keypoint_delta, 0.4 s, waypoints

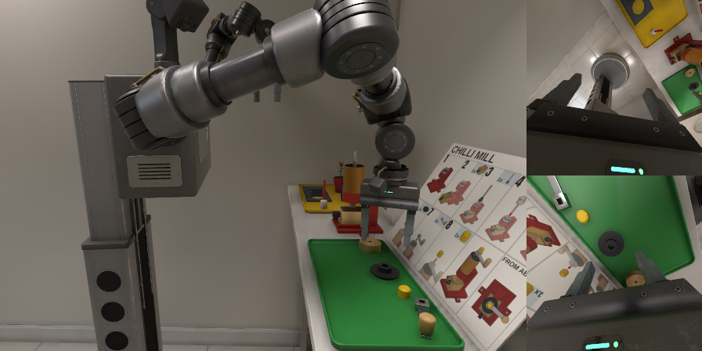R 259 279 623, 0 100 0, -91 0 41, 74. L 11 -21 1108, 0 100 0, 58 0 -82, 110. Camera 364, 0 22 98, 100 1 0

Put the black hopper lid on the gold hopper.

R499517489503499502500501494 L500500501500500500500500500
